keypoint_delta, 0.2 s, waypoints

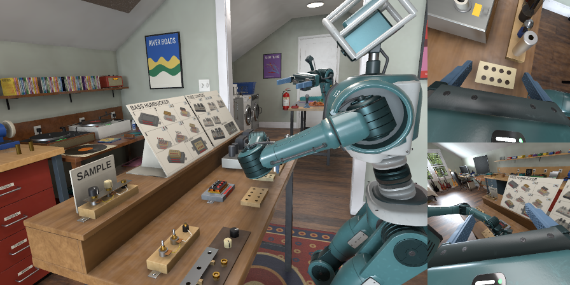R 315 44 1194, -89 13 -43, -45 -13 88, 110. L 206 413 1181, 21 80 56, 94 0 -35, 110. Base. Camera 458, -1 23 97, 100 5 0

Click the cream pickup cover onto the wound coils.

L499515500501500499502500501 B500500500
